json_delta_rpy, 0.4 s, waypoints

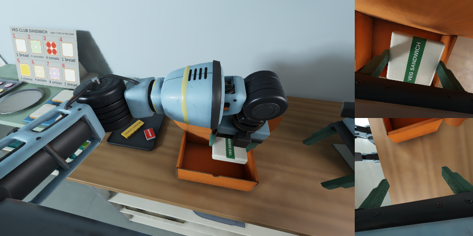R 430 -294 149, 1 35 -94, 100 -1 1, 110. L 458 -83 118, 16 4 -99, 2 -100 -3, 95. Base. Camera 175 17 492, 69 14 -71, 20 -98 0

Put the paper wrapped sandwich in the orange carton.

{"right": {"position": {"x": -0.1, "y": 0.0, "z": 0.0}}, "left": {"position": {"x": 0.5, "y": -0.1, "z": -25.5}, "grip": 0.83}, "base": {"forward": 0.0, "left": -0.2, "turn_left": 0.0}}
